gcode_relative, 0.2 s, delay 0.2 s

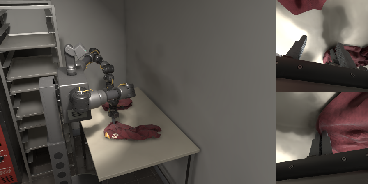R 344 107 28, -1 0 -100, 27 -96 0, 3. L 370 291 142, -2 -26 -97, 71 -68 17, 70. Base. Camera -16 -1478 1079, 31 85 -43, 94 -34 1

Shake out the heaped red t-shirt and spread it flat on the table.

T1 G91 G1 X0.1 Y0.3 Z6.5 A-0.1 B0.0 C0.4 S37.3
